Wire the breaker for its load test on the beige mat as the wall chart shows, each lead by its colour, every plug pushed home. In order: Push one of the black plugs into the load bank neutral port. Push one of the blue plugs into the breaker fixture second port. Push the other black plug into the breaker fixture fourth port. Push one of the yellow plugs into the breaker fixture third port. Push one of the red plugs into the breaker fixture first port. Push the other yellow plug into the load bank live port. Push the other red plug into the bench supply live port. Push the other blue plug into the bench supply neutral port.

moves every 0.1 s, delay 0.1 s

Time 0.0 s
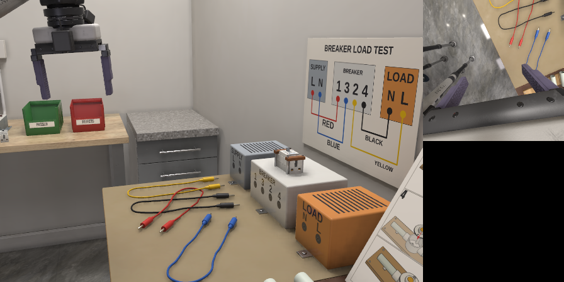C515 R434527439506600506600494506110e386517374

hold
R500498500
R500492500e500492500
R500484500e500484500
R500477500e500478500
R500474500e500476501
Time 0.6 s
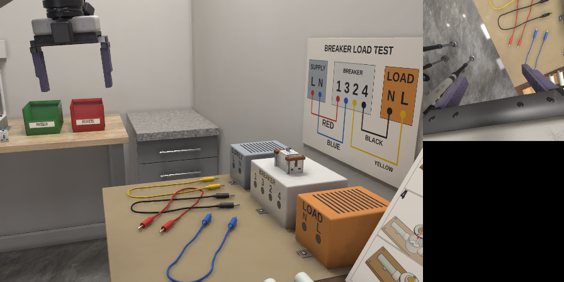C515 R434523439506600506600494506110e386514374

R500475500e500477501
R500479500e500479500
R500479500e500479500
R500480500e500479500
R500480500e500480500
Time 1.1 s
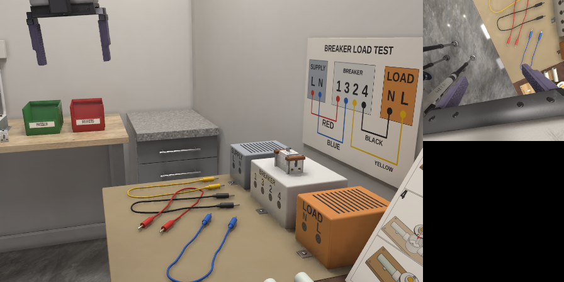C515 R434510439506600506600494506110e386502374

R500480500e500480500
R500480500e500480500
R500483500e500481499
R500489500e500486498
hold
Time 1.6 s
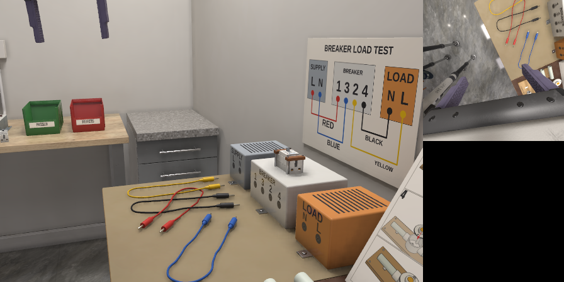C515 R434500439506600506600494506110e386492374

hold
hold
hold
hold
R501500501500497500471e500498501
R503501502500492500460e498496501
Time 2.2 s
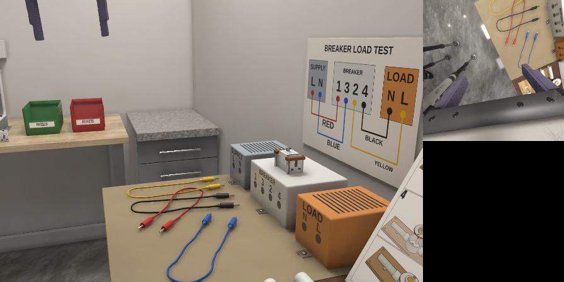C515 R434499439506600506600494506110e386490374

R506504504500485500460e497492502
R509506505500479500460e496488503
R511507506501474501460e500491504
R513509507502471501460e508499505
R513511509502470501460e511503505
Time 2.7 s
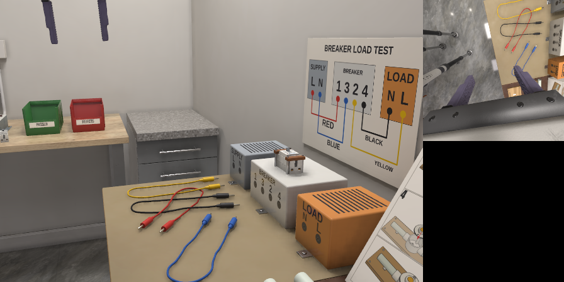C515 R437501441503600507593494535073e385486375

R513513509503470502465e513504506
R513513509504470503500e518509507
R513514509504470504500e517506508
R513516509503470505500e518504510
R512516508503471506500e517500512
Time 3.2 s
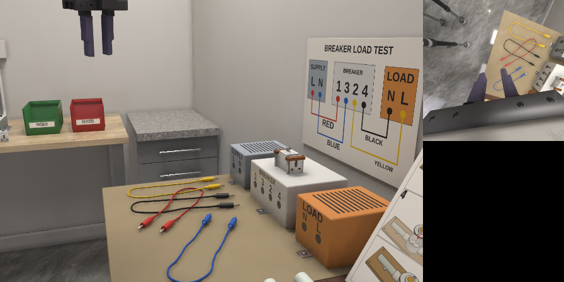C515 R444508446493599512561495579029e393489379

R512517508503471506500e519502514
R513518507502470506500e518498516
R513519507501470506500e523504518
R513519507500470506500
R514520507500470506500e524508520
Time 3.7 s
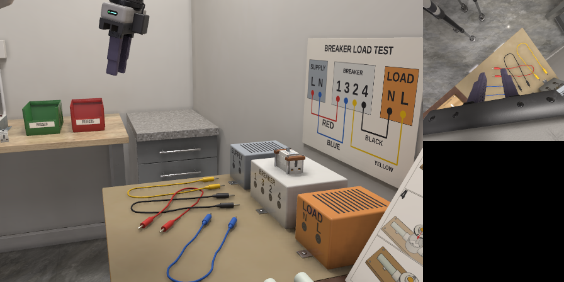C515 R451517450476597507512496599029e404490386

R514521507499470506500e517495522
R514521506498470505500e514488524
R514521505498470505500e514489525
R515521505498470505500e515491526
R515522505497471505500e514493526
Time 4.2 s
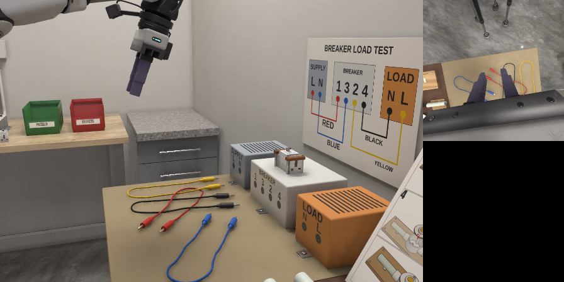C515 R458528453466593489459496591029e414489398

R516522505496471504500e514496526
R516522505495470504500e514501524
R516523505495470503500e514506521
R517524505495470503500e513509519
R517523505495470502500e511508517
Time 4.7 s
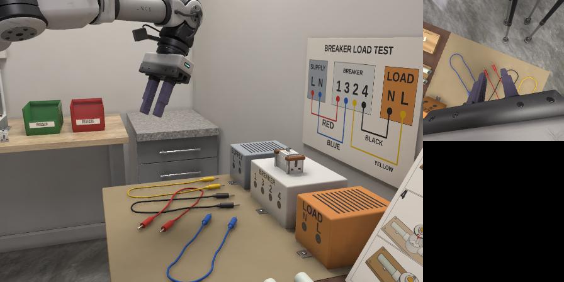C515 R467540456471589464418497558029e422489411

R517522505494470501500
R517522505494470501500
R518523505494470501500
R518523506494470500500e504503508
R517522506494470499500
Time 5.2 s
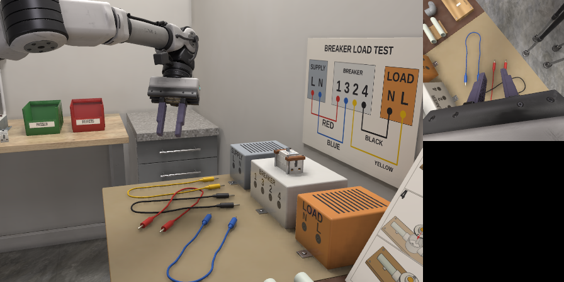C515 R476552458494583445400497507029e427493419

R517521506494470498500
R517521506495470497500
R517521506495470497500e499500497
R516520506495470497500
R516519508496470496500
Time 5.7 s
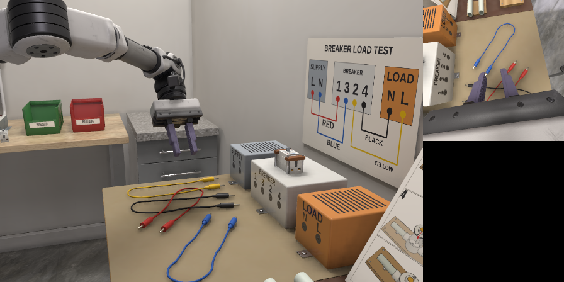C515 R484562461525577441409498459029e427495419

R515519508497471495500
R514518508497471495500
R514517508497470495500e494512478
R513516508498470495500e493516475
R512516508499470494500e490510474
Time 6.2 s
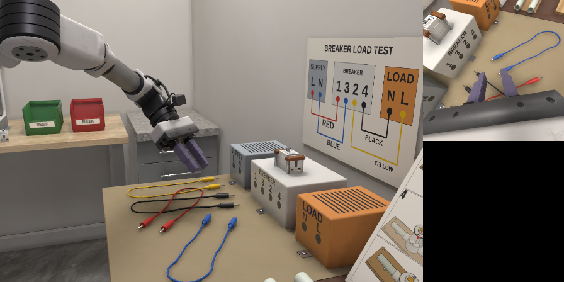C515 R493573466562568461447499415029e425497412

R510514508499470493500
R508513508499471494500
R508513507500474495500
R507512506501479495500
R505509504501486497500
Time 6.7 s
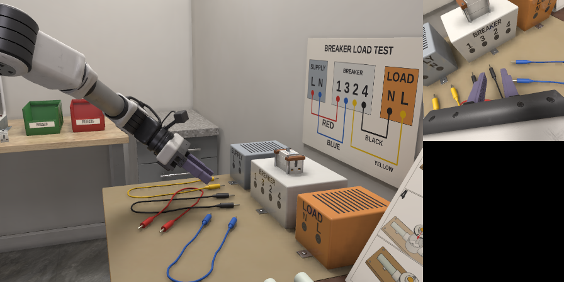C515 R498580470580560497497499400029e420501400

R503506502501492498500
R502503501501496499500
hold
hold
hold
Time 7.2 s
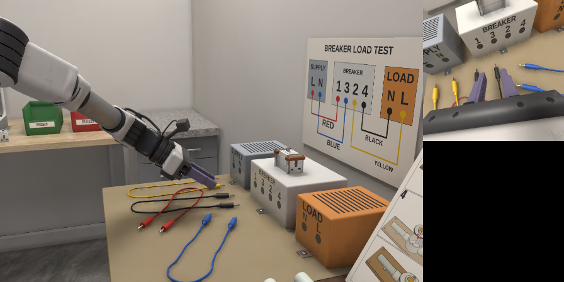C515 R500583472581557509511500401029e418504396

R506506500
R512512500500499500500
R518521500
R520527500500499500500
R515526501
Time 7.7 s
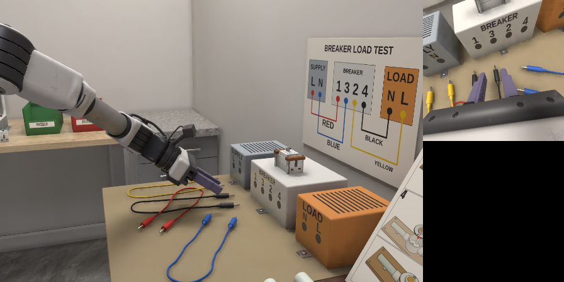C515 R505588471581557510512500401029e420508397

R508520500
R503512500
R501507500
hold
hold
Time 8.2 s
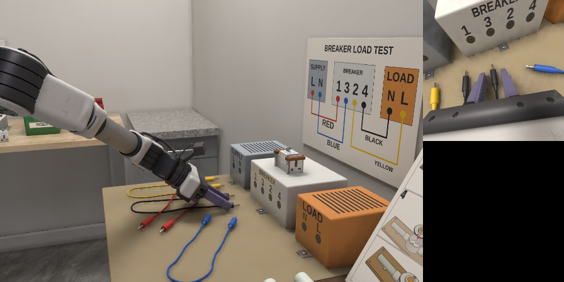C515 R509597472581557510513500401029e422516399

hold
R500501500500500500470
hold
hold
hold
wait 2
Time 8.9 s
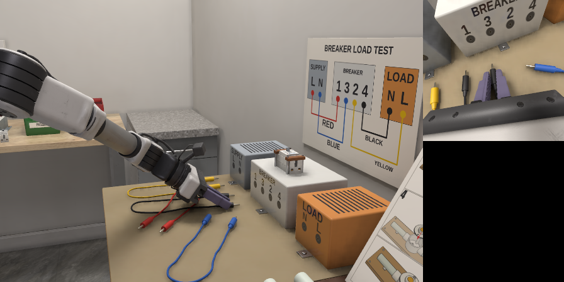C515 R509597472582557511513500401012e422517399

hold
hold
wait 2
R500494500
R500485499
R500470497
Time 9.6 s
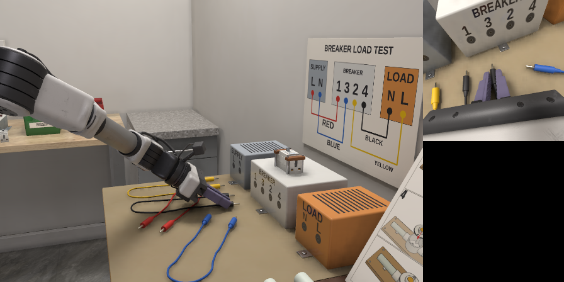C515 R509596472581557510513500401011e422516399

R499458496
R498448494500499501500
R499442491e481460489
R500440488500499500500e476475479
R501442483500498500500e474489474
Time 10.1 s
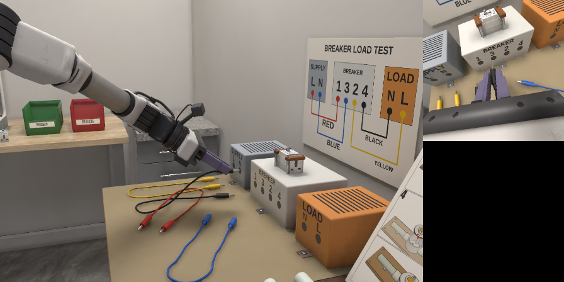C515 R508571468581558511514500401011e416498396

R502446477500497500500e472496471
R504450471500497500500e472502471
R506458463500497500500e471494476
R509469455501497500500e471481484
R513486450500497499500e475483488
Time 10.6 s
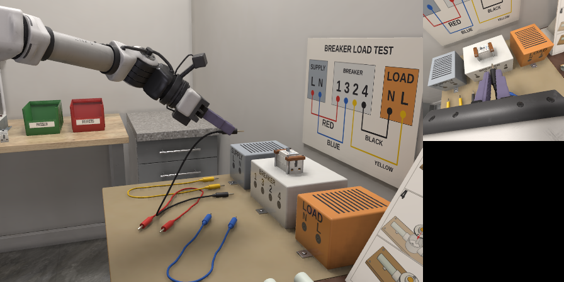C515 R510545453580558515519500402011e402494382

R515503449500497499500
R517520452500497500500
R518532457500497500500
R518543465500497500500
R518549472500497500500
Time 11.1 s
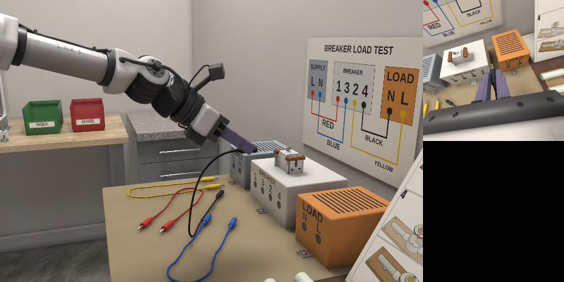C515 R518552429580557520524500403011e394494377

R518552480500497500500
R517552485500498500500
R515547492500498500500
R513541496
R511531499
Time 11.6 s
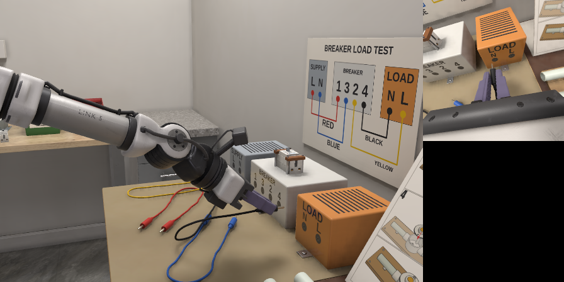C515 R527578420578557524529500404011e402509378

R509523500
R508514501
R507509502
R505504501
R504501502
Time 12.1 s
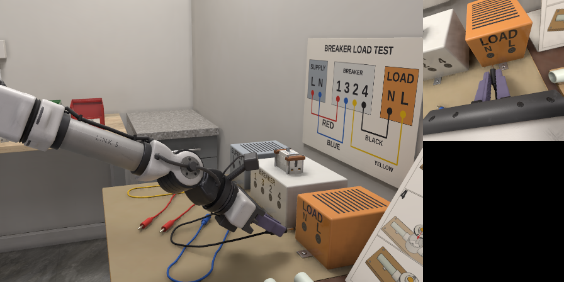C515 R532588420578557524528500404011e407517381

hold
hold
hold
R502499500500499500500
R505499501
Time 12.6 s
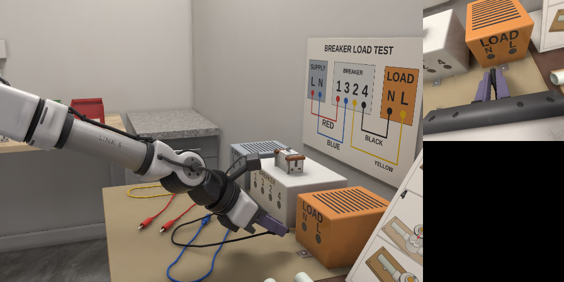C515 R533588421578557524529500404011e408517382

R508499502
R508500502
R507500501e504503504
R506499502e502508501
R506500502e502509501
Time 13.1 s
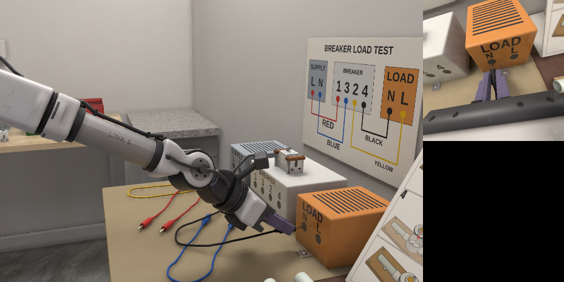C515 R536587422578557524529500404011e412514386

R505500502e502508501
R505500501
R504500501
hold
hold
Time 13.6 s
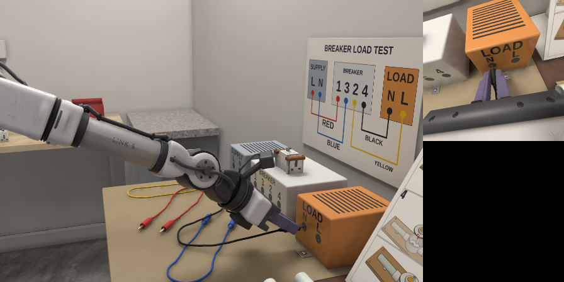C515 R538587422578558524529500404011e412518387

hold
R504500501
R507500502
R509500503
R509501503
R510501503
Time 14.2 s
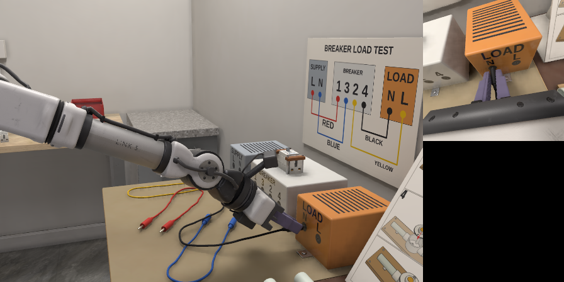C515 R540587423578558524529501404011e413519387

R511501503
R509501503
R507500502
R504500501
R501500500
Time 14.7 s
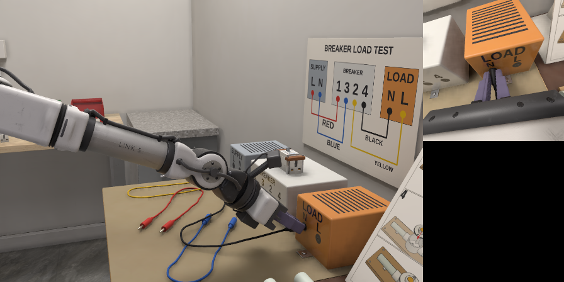C515 R541587423578558524529501404011e414521388

hold
hold
R501500501500500499518
hold
hold
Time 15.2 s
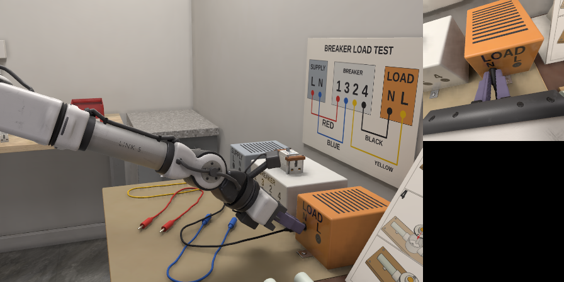C515 R541587423578557524529500404011e414521388

R501500500500500500500
hold
hold
R499499500
R496496500
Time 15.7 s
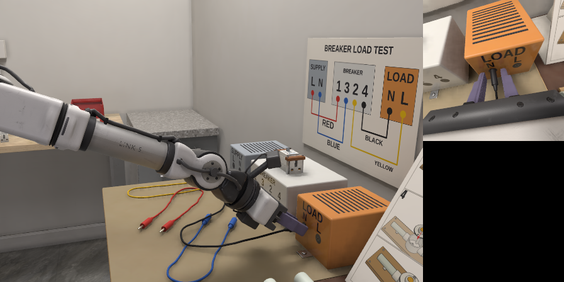C515 R541587423578557524529500404029e414521388

R491491499e496484496
R482485500500499499500
R474481502501497497500
R469481507502491494500e480472485
R468485511504486492500e488456499
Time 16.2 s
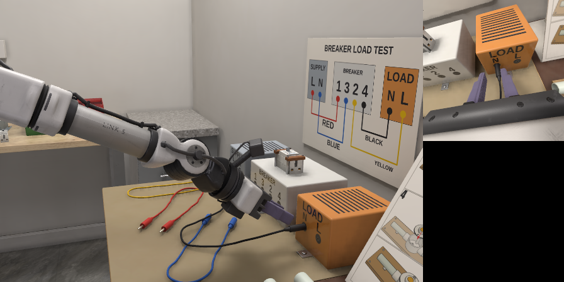C515 R533581424579555527532500405029e409513384

R470490513504481493500e502446518
R474495513503478495500e507461521
R474500517502474497500e507484514
R474506518502472499500e506502506
R475509519500470501500e508514502
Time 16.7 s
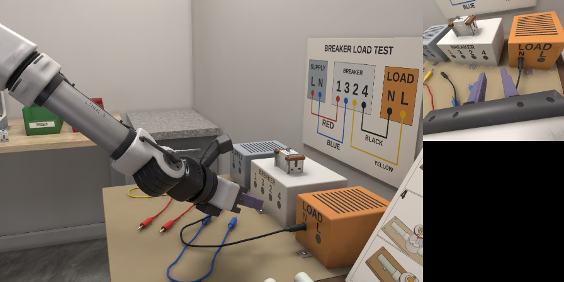C515 R518578431568545558565499424029e408495388

R477513518498470502500e511520503
R482515515496472503500e514522507
R487515511494476504500e515519511
R492512506493482504500e513513512
R496508503493488503500e509508509
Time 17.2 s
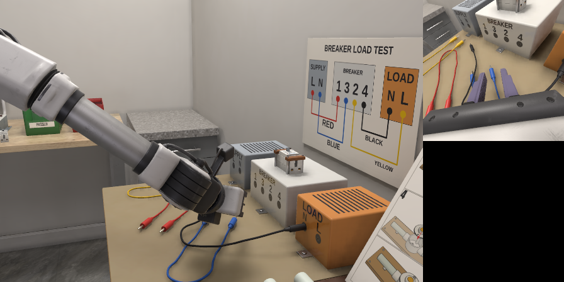C515 R508584439531552579593500463029e413504390

R498504501495494501500
hold
hold
R501501502
R502504507e502506500
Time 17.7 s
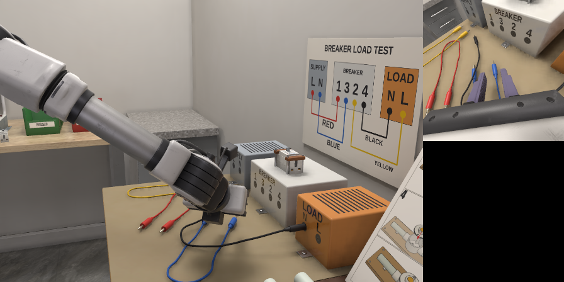C515 R508586439524557578595500470029e416506393

R504509513e502513499
R505516519e505521500
R507520522e506525502
R505520518e503525500
R503517510e502522499
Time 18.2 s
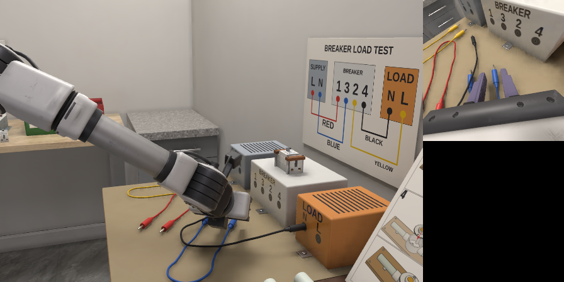C515 R510593447524557578596500470029e418513393

R501512504e500516498
R501507502e500510499
Re499503499
hold
hold
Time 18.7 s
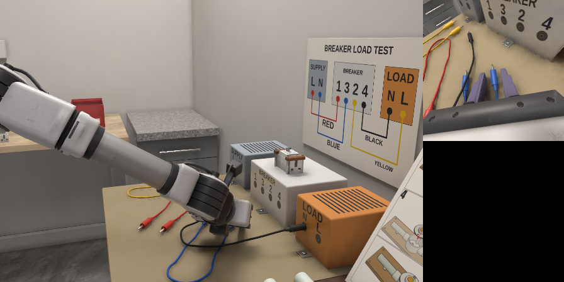C515 R511597449525557578595500470029e418521393

R500501500500500500470
hold
hold
hold
hold
hold
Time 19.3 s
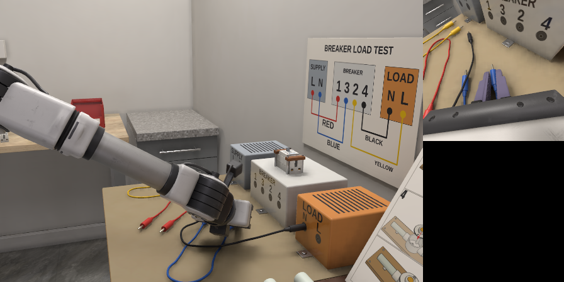C515 R511597449525557578595500470011e418521392

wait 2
R499496501500501501500
R499490502500503501500
R499479504500509500500
R499472506500515499500
R497470511500522500500
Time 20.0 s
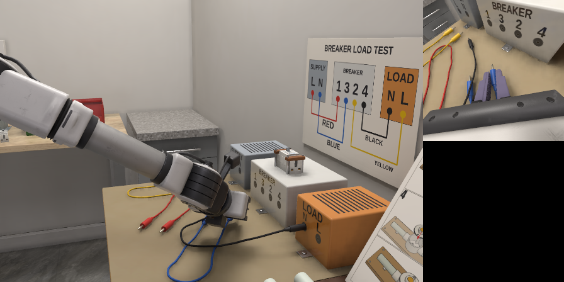C515 R510592450532557576592500461011e416516390

R496475517500527500500
R497484521500529500500
R500492523500530500500
R506501523500530500500
R511507522499530500500e519503520
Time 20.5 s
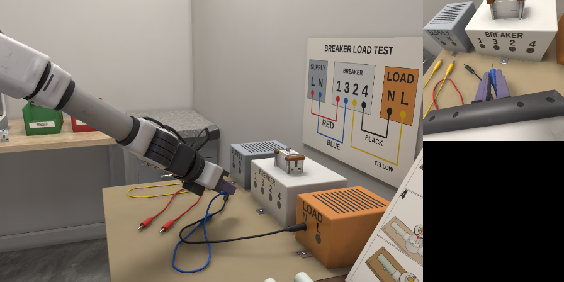C515 R509582460564557552563501422011e409500387

R517511518499526500500e523511523
R520511513499520500500e523512525
R519508509500513499500e518510521
R515505506500508499500e513507516
R510502503e507504509
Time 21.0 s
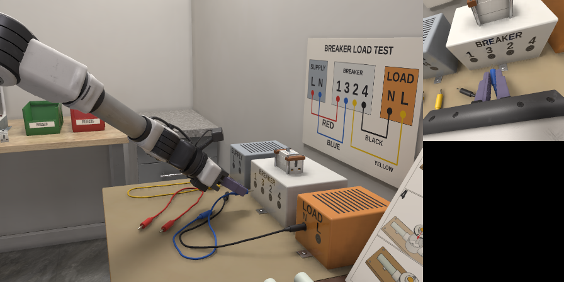C515 R518587468578557526531500405011e419504398

R506501502e504501506
R503501500e501502501
Re500500500
hold
hold
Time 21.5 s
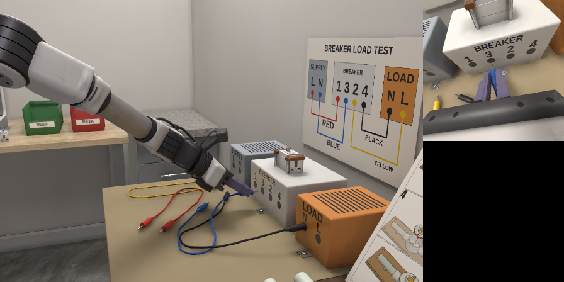C515 R520587469579557524529500404011e421505401

R502500501
R504500502
R505500503
R505500502
R505500501
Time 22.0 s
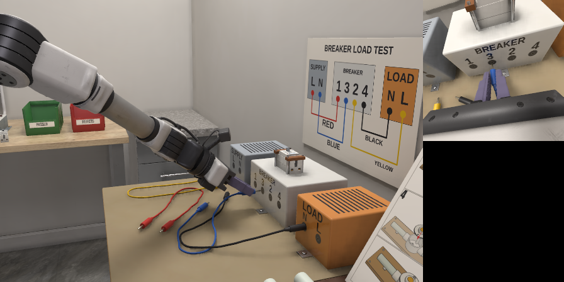C515 R522587469579557524529500404011e422505402

R505500501
R505500502
R504500502
hold
hold
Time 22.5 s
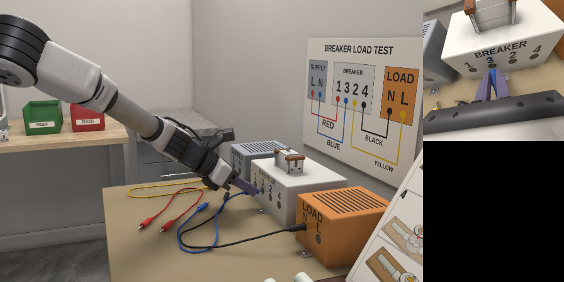C515 R524587470578557524529500404011e423505404

hold
R504500502
R507500503
R509500503
R508500503500500500500
R510500503
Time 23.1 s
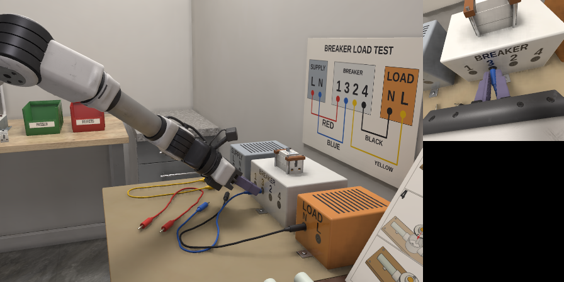C515 R526587470578557524529500404011e424505405

R511500504
R509501503
hold
R504500501
R501500501
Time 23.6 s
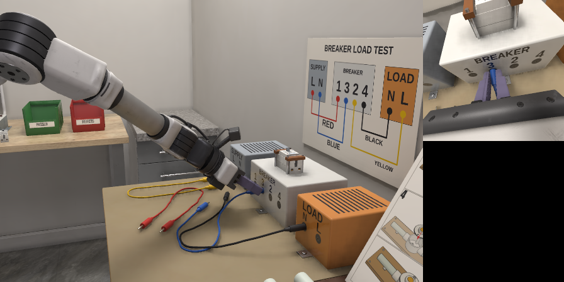C515 R527588471578558524529500404011e425504407

hold
R501500501
hold
hold
R501500501500500500519
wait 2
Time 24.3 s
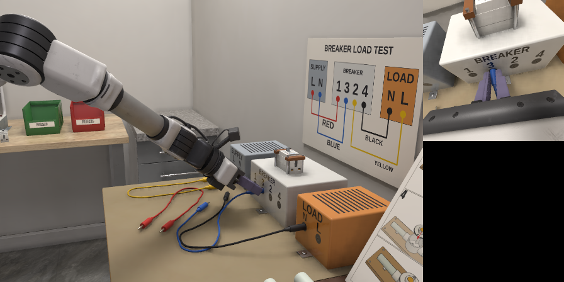C515 R527588471578557524529500404011e425505406

hold
hold
hold
R498498499
R496495498500499500500
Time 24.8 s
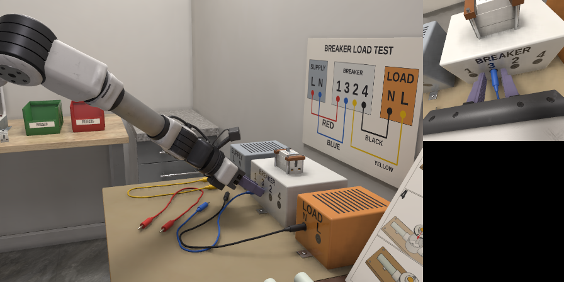C515 R527588471578558524529500404030e425505407

R492491498500496500500
R486487499499492501500
R482485500499487502500
R480486502499480502500
R481490503499475503500
